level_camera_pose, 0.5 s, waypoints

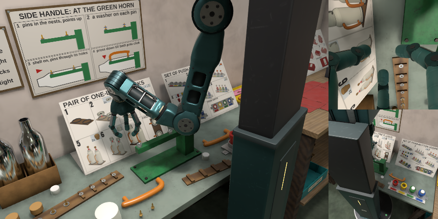R -177 511 861, 2 100 1, 10 1 -100, 43, tips 0 -30 153, 26 15 153, -26 15 152. Base. Camera 1391, -2 44 90, 100 5 0
R456628465502600501510501400043t500500500i500500500m500500500 B500500500

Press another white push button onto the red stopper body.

R432631426498600500537501407043
